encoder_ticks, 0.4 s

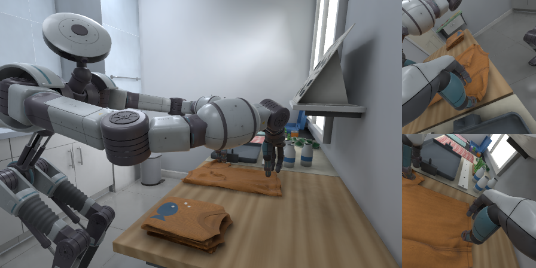R joints 114 22 -70 59 92 -66 -33, 959 -26 63, -1 0 -100, 43 90 0, 48, tips 21 24 153, 30 92 155, 6 92 155. L joints 112 47 -77 89 113 -73 -61, 761 164 45, 0 -2 -100, 13 99 -1, 46, tips 21 -25 153, 30 -91 155, 6 -91 154. Torso joints 286. Base. Camera 816 -886 358, -15 97 -19, 99 15 1
3344,2298,1252,2724,3093,1301,1675,48,21,24,153,30,92,155,6,92,155,3325,2587,1175,3065,3336,1220,1353,46,21,-25,153,30,-91,155,6,-91,154,286,0,0,2048

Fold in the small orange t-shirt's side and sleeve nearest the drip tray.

3348,2228,1240,2678,3076,1333,1694,48,22,24,153,30,92,155,6,92,155,3319,2586,1175,3064,3332,1224,1351,46,21,-24,153,30,-90,154,6,-91,154,285,0,0,2048
